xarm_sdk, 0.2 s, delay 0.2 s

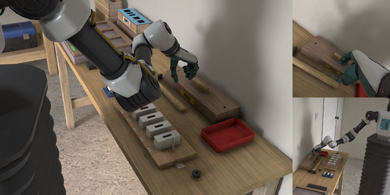R 427 -564 908, -1 -5 -100, 35 -94 4, 36, tips 15 21 124, 24 72 126, 6 72 126, -10 40 66, -22 39 59. Base. Camera -591 -311 1504, 83 -10 -55, -11 -99 1
arm.set_servo_cartesian([427.3, -563.8, 907.5, 177.8, 1.6, 20.4])
arm.set_gripper_position(322)
arm.move_thumb(15.4, 20.8, 124.3)
arm.move_index(24.2, 72.0, 125.8)
arm.move_middle(5.8, 72.4, 125.5)
arm.move_ring(-9.7, 40.2, 65.9)
arm.move_little(-21.5, 39.5, 59.1)
base.move(0.0, 0.0, 0.0)

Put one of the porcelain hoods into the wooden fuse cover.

arm.set_servo_cartesian([399.2, -468.7, 907.7, 179.2, 0.6, 20.4])
arm.set_gripper_position(325)
arm.move_thumb(15.3, 20.8, 124.2)
arm.move_index(24.1, 71.9, 125.8)
arm.move_ring(-9.7, 39.9, 65.4)
arm.move_little(-21.7, 39.4, 58.9)
base.move(-0.1, 0.0, 0.0)
